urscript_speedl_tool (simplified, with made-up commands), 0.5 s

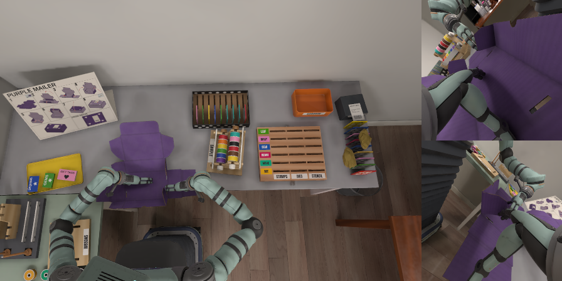R -156 1375 137, -7 100 -4, -100 -7 1, 81, tips 12 -31 89, 18 111 89, 4 111 91. L -380 1408 174, 3 100 -1, -100 3 -8, 81, tips 13 31 88, 18 -110 89, 4 -110 91. Base. Camera 2206, -1 96 27, 100 1 0

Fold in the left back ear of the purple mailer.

right: speedl(in_tool([-0.079, 0.063, 0.005, 0.09, -0.07, -0.05]), a=5)
right: rq_move(0)
right: set_thumb([0.000, 0.000, 0.000])
right: set_index([0.000, -0.002, 0.000])
right: set_middle([0.000, 0.000, 0.000])
left: speedl(in_tool([0.011, 0.111, -0.103, -0.11, -0.02, -0.28]), a=5)
left: rq_move(0)
left: set_thumb([0.001, 0.003, -0.001])
left: set_index([0.000, 0.000, 0.000])
left: set_middle([-0.001, -0.011, -0.008])
set_base([0.000, 0.000, 0.000])
